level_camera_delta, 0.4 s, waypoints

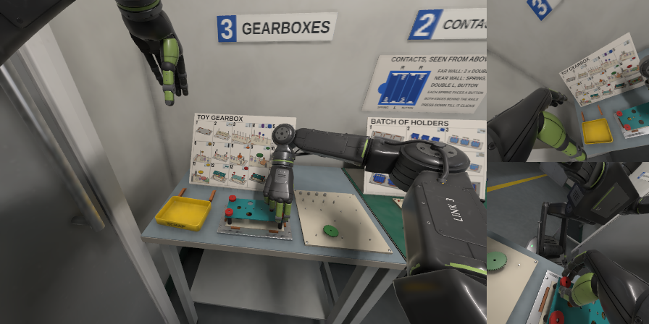R 112 383 368, 1 100 -1, -25 0 -97, 17, tips 15 31 124, 23 63 125, 6 63 125, -10 42 56, -22 42 51. L -139 59 389, 0 100 -1, 10 -1 -100, 96, tips 15 12 123, 21 -106 124, 4 -106 125, -13 -107 122, -28 -104 102. Base. Camera 446, 0 50 87, 100 0 0

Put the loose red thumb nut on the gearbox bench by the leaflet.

R498498500498458499485t500516495i499494498m500494497r500500500l500500500 L500500500 B500500500
